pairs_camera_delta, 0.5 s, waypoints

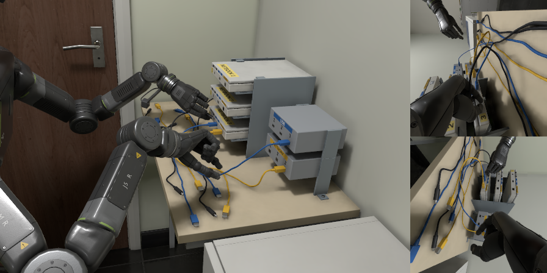R 26 78 875, 75 62 21, 18 -51 84, 12, tips 15 27 125, 15 66 125, 6 43 74, -10 40 66, -21 39 59. L 5 -66 1213, 76 48 43, -27 -37 89, 0, tips 11 -39 122, 17 -52 123, 6 -43 67, -10 -41 62, -21 -39 56. Base. Camera 576, 4 -89 -46

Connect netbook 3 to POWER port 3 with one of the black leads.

R: position x=+1 y=+1 z=+0 grip=+1 thumb thumb_x=+0 thumb_y=+0 thumb_z=+0 index index_x=+0 index_y=+0 index_z=+0 middle middle_x=+0 middle_y=+0 middle_z=+0 ring ring_x=+0 ring_y=+0 ring_z=-1 little little_x=+0 little_y=+0 little_z=+0 | L: position x=+2 y=+0 z=+0 rotation rx=+0.0 ry=-0.2 rz=-0.2 grip=+10 thumb thumb_x=+4 thumb_y=+7 thumb_z=+2 index index_x=-4 index_y=-16 index_z=+2 middle middle_x=+0 middle_y=+0 middle_z=+10 ring ring_x=+0 ring_y=+0 ring_z=+3 little little_x=+0 little_y=+0 little_z=+4 | base forward=+0 left=+0 turn_left=+0.0
